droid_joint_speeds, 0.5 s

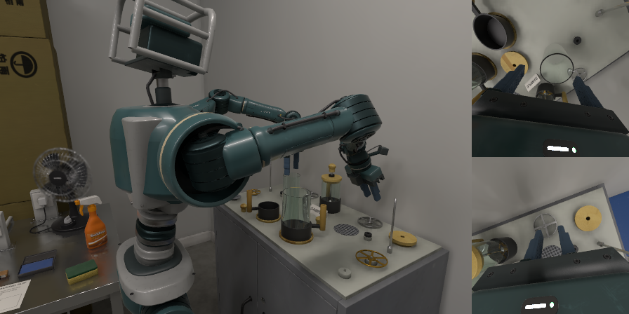R joints 105 17 -126 68 -91 51 64, 665 -139 135, 48 -6 -88, -12 -99 0, 30. L joints 109 22 -123 68 -63 75 -22, 574 167 167, 0 -1 -100, 86 51 -1, 97. Torso joints 483. Base. Camera -146 -695 487, 46 86 -23, 88 -48 -2

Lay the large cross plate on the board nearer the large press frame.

[-0.36, -0.24, 0.01, -0.49, -0.07, -0.20, -0.14, 0.73, -0.02, 0.01, -0.01, -0.04, -0.01, -0.01, 0.01, 0.12, 0.000, 0.000, 0.000, 0.000]
